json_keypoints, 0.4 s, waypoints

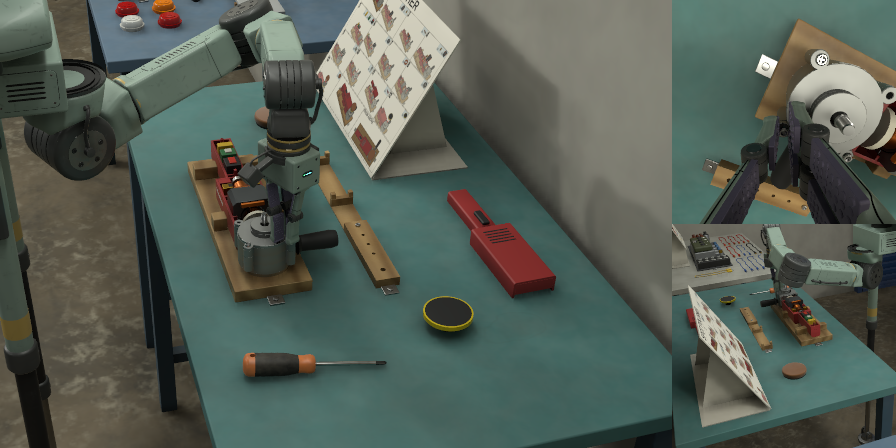R 521 -238 102, 0 0 -100, -42 91 1, 8. Base. Camera 178 -1494 974, 26 79 -55, 95 -30 3
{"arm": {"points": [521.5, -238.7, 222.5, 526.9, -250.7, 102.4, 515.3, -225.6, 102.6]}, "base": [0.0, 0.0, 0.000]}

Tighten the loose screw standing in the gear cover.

{"arm": {"points": [523.8, -241.3, 223.6, 542.8, -252.0, 103.6, 505.7, -229.9, 103.6]}, "base": [-0.1, 0.0, 0.000]}
